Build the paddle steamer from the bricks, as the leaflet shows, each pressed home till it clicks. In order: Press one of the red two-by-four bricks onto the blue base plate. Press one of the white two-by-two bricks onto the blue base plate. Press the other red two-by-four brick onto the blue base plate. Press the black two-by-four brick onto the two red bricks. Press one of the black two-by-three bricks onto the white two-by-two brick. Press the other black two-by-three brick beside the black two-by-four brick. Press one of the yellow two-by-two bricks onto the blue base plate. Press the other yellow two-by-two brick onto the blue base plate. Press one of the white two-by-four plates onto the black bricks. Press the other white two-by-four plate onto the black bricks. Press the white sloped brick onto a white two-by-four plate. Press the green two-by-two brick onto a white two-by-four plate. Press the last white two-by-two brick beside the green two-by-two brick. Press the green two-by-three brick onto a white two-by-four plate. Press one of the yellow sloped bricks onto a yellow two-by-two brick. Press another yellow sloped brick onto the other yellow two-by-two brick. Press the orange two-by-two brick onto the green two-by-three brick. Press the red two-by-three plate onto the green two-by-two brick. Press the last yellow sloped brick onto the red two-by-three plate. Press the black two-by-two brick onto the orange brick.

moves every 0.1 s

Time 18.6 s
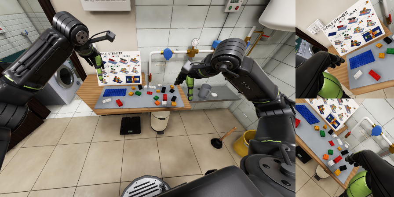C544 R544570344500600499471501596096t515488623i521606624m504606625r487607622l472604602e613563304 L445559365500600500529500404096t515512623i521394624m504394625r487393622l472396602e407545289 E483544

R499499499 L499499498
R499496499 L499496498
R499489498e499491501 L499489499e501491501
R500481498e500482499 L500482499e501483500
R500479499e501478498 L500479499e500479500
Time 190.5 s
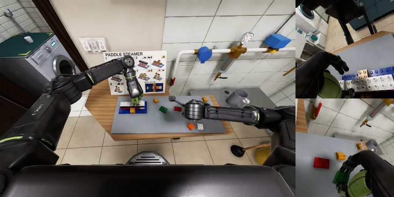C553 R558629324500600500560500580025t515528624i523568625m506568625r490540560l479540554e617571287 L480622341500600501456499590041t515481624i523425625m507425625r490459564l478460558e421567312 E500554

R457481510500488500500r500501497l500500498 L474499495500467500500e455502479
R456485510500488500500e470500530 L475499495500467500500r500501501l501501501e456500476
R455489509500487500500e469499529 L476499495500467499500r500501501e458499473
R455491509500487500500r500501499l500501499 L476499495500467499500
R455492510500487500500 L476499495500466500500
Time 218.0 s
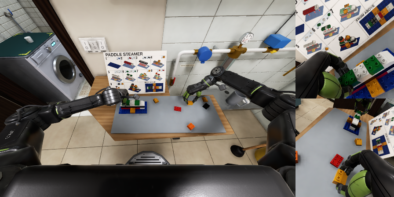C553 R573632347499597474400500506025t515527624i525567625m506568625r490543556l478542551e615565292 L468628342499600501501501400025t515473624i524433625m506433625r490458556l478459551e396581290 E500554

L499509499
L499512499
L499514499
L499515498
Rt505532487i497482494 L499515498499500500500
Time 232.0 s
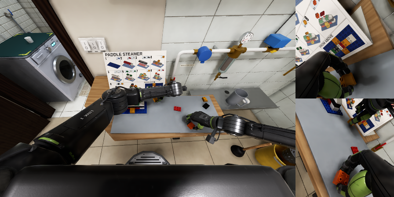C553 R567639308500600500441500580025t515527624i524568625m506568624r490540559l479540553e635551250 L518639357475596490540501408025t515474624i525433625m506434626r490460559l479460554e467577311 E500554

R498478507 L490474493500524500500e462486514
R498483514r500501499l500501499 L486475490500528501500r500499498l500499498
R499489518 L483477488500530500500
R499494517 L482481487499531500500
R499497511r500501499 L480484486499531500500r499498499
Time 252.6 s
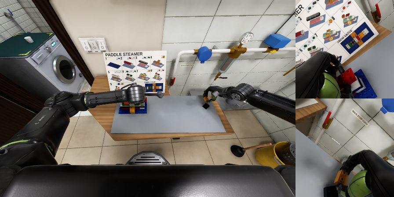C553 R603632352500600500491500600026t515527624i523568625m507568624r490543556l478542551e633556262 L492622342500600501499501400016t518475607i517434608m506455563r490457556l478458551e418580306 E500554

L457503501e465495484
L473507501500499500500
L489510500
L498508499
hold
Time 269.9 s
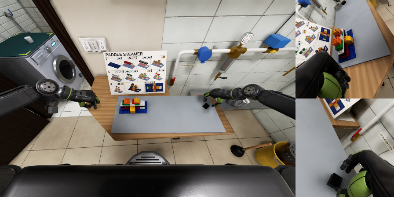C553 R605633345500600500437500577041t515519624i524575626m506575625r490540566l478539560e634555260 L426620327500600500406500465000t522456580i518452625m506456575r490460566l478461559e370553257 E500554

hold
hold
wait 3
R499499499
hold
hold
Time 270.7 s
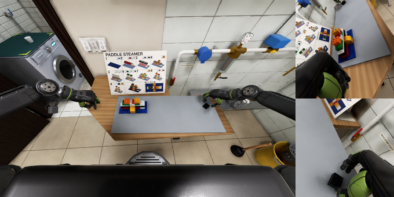C553 R605634345500600500436499577041t515519624i524575626m506575625r490540566l478539560e634556260 L426620327500600500406500465000t522456580i518452625m506456575r490460566l478461559e370553257 E500554

hold
R500503498500501500500
R500508498
R499511499500501500500
R499511500
R499510499
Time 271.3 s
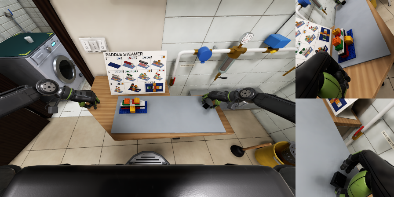C553 R604639345500600500438500578041t515519624i524575626m506575625r490540566l478539560e633557261 L426620327500600500406500465000t522456580i518452625m506456575r490460566l478461559e370553257 E500554

R500507499
hold
R500500499
hold
hold
Rt500506500i500493500m500495501
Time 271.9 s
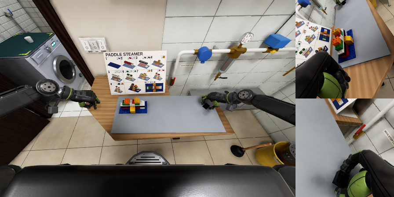C553 R604641345500600500438500578041t515519624i524575626m506574625r490540566l478539560e633558262 L426620327500600500406500465000t522456580i518452625m506456575r490460566l478461559e370553257 E500554

Rt500512500i500487500m500489501
Rt500512500m500488500
Rt501507499i499496499m500497499l500500499
R500499499t502520494i498492497m500493496r500500497l501501498
Rt504532487i498487494m499488493l501500497
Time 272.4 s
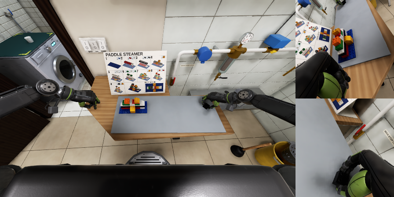C553 R604641345500600500438500578026t515526625i524568626m506568625r490540564l479539558e633558262 L426620327500600500406500465000t522456580i518452625m506456575r490460566l478461559e370553257 E500554

Rt504532487i498484495m499486494r500500497l501501497
Rt504533487i498481494m499483493r500500497
Ri497480494r500500497l500500498
Rt503532487r500500497l500500498
R500497499t503533487r500500497l500500498
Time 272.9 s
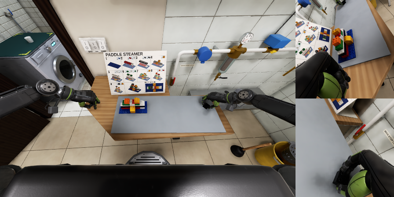C553 R604641345500600500438500578025t515527624i523567625m506568625r490540560l479540555e633558262 L426620327500600500406500465000t522456580i518452625m506456575r490460566l478461559e370553257 E500554

R499491499
R496482499m500484494r500501498l500501498
R488472499500502500500
R478466499500504500500
R467466499500505500500i498481494r499501499l500501498
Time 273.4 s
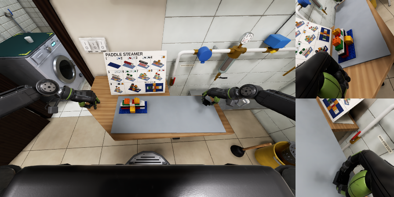C553 R598629345500600500441500581025t515527624i523567625m506568625r491541558l479541552e634554259 L426620327500600500406500465000t522456580i518452625m506456575r490460566l478461559e370553257 E500554

R459470499500505500500
R454476498500506500500
R452480499500507500500r500501499
R451484499500507501500
R450486499500508501500e491502526
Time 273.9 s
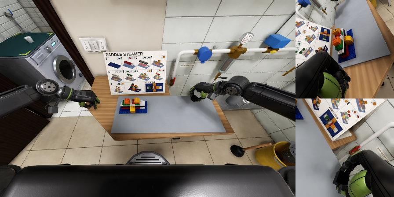C553 R573618344500600500450500587025t514527624i524567626m506568625r490542556l478542551e633554264 L426620327500600500406500465000t522456580i518452625m506456575r490460566l478461559e370553257 E500554

R450489498500508500500
R449490498500508500500
R449492498500508501500
R449493498500508501500
R449494498500508500500
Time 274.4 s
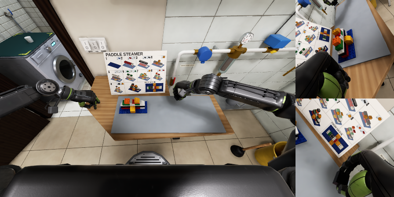C553 R545613344500600500463500593025t514527624i524567626m506568625r490542556l478542551e624558283 L426620327500600500406500465000t522456580i518452625m506456575r490460566l478461559e370553257 E500554

R449495498500508500500
R450496498500508500500e462509541
R450497499500508501500e457508539
R449497499500507500500e453507537
R449498498500507500500e449508533
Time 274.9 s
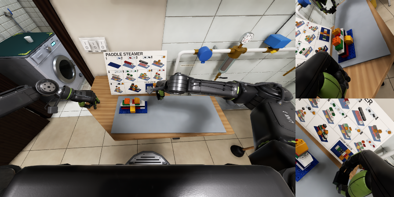C553 R520612343500600500476500597025t514527624i524567626m506568625r490542556l478542551e602563304 L426620327500600500406500465000t522456580i518452625m506456575r490460566l478461559e371553256 E500554

R449498498500507500500e448508528
R450498498500507500500e445505524
R450499497500507500500
R450499498501507501500
R449499498501506501500
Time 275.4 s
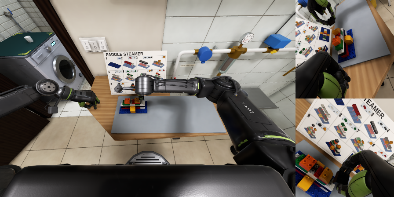C553 R490612343500600500490500600025t514527624i524567626m506568625r490542556l478542551e573567316 L426620327500600500406500465000t522456580i518452625m506456575r490460566l478461559e371553256 E500554

R450499498500505500500e443500506
R454501498500504500500e448498502
R460503498501503500500
R476507498501502501500
R492510499
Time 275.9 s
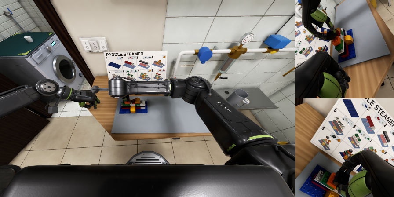C553 R470614342500600500497500600025t514527624i524567626m506568625r490542556l478542551e549568317 L427620327500600500406500465000t522456580i518452625m506456575r490460566l478461559e372553256 E500554

R500507500
hold
R501499499
hold
hold
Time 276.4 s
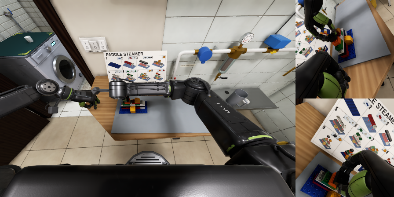C553 R470616342500600500496500600025t514527624i524567626m506568625r490542556l478542551e548569316 L426620327500600500406500465000t522456580i518452625m506456575r490460566l478461559e371553256 E500554

hold
R502498499
R503498499
hold
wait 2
R500502501500502500500
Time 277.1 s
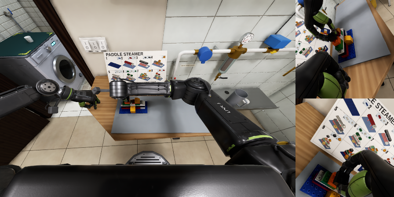C553 R470616342500600500496499600025t514527624i524567626m506568625r490542556l478542551e549569316 L426620327500600500406500465000t522456580i518452625m506456575r490460566l478461559e371553256 E500554

R499504502500504500500
R500504501
R501504499500501500500
hold
R501500499
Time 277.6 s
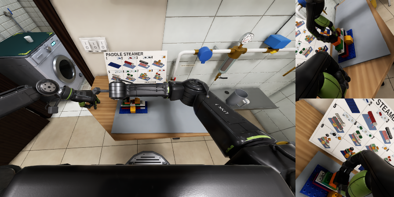C553 R470618343500600500500500600025t514527624i524567626m506568625r490542556l478542551e548570316 L426620327500600500406500465000t522456580i518452625m506456575r490460566l478461559e371553257 E500554

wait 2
R501500500
R502501500
R501501500500501500500
R500501500
R501501499500500500500
R503501498
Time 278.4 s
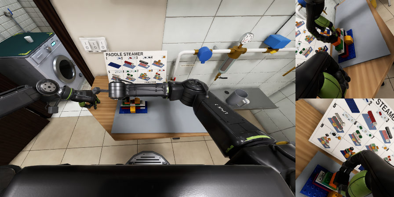C553 R470618343500600500501500600025t514527624i524567626m506568625r490542556l478542551e547571316 L426620327500600500406500465000t522456580i518452625m506456575r490460566l478461559e371553257 E500554

R502502499
hold
R501506499
R501510500
R501513500
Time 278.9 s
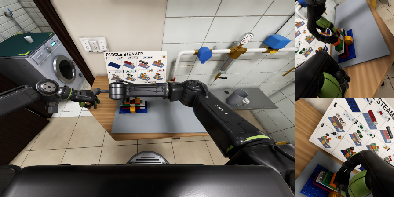C553 R470619343500600501501499600025t514527624i524567625m506567625r490542556l478542551e547571316 L426620327500600500406500465000t522456580i518452625m506456575r490460566l478461559e371553257 E500554

R502515499
R502515499
R502513499
R502509499
R502505499
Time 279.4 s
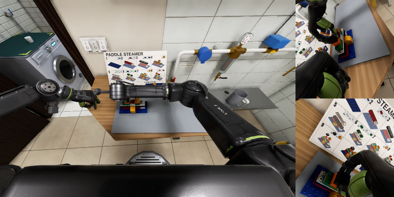C553 R469620344499600501501499600025t514526624i524566625m506567624r490542556l478542551e547572316 L426620328500600500406500465000t522456580i518452625m506456575r490460566l478461559e371553257 E500554

R502505499
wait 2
R502503499t503527491i498487496m500488496
R502502499t501509498i499495499m500496499
R501501499t500499500i500501500m500501500
R501498498t500497500i500503500m500503500e499496501
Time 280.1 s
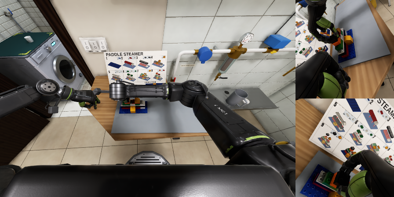C553 R470620343500600500501500600028t514524624i523567625m506567625r490542556l478542551e547572315 L426620327500600500406500465000t522456580i518452625m506456575r490460566l478461559e371553257 E500554

R502490498t500496500i500505500m500505500e499491503
R503481498500499500500t501493500i500508500m500509500r500500503l500499504
R512476498500496500500t501495500i500506500m500506500r500499504l500499503
R523476498500492500500t501498500m500502501r500500505l501498506
R534484499500486500500r500500504l500500503
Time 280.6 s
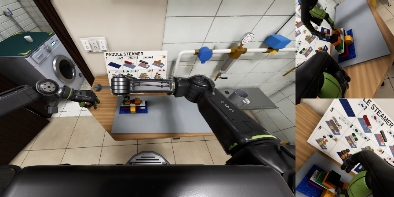C553 R475611343500600500495500600042t515518624i523575625m506576625r490542560l478540554e554567317 L427620327500600500406500465000t522456580i518452625m506456575r490460566l478461559e371553256 E500554

R541494499500480500500m500499500r500500504l500500503
R543499498500476500500i500499500r500500502l500500502
R542499497500474500500r500500502e559492490
R540499497500473500500
R539499497499473500500r500499501l501500501
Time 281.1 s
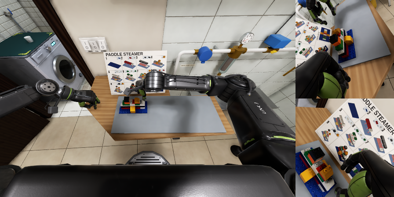C553 R496610342500600501452499588041t515518624i523574625m506575625r490542564l478540558e585563313 L426620327500600500406500465000t522456580i518452625m506456575r490460566l478461559e371553256 E500554

R539500497499473500500r500499501
R539499498500473500500
R540500499500473499500r500499501l500499501
R540501498500473499500
R540502498500473500500
